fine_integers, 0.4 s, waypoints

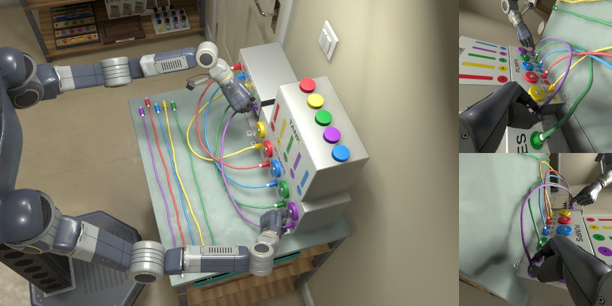R 709 -274 908, 70 0 -71, 0 100 1, 0, tips 17 38 125, 17 55 126, 7 45 63, -10 43 56, -22 41 51. L 711 120 1009, 54 7 -84, -10 100 2, 0, tips 14 -36 126, 18 -48 124, 7 -45 63, -10 -43 56, -22 -42 51. Base. Camera 331 -653 2194, 20 46 -87, 95 -30 6
70928,-27430,90772,56,23647,63,0,1651,3821,12481,1727,5527,12643,676,4473,6288,-1033,4273,5638,-2232,4147,5095,71146,12037,100870,-1185,25642,576,0,1445,-3620,12561,1827,-4750,12415,681,-4459,6303,-978,-4331,5610,-2197,-4196,5080,0,0,0

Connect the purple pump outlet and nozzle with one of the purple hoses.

72532,-27658,90634,153,23463,-17,0,1838,7073,10895,2260,2161,10848,677,4475,6279,-1042,4284,5629,-2197,4151,5082,71916,11687,101008,-1214,25362,528,42,1848,-7337,10845,2265,-2172,10901,679,-4461,6294,-1048,-4286,5643,-2165,-4203,5071,12,-3,-10
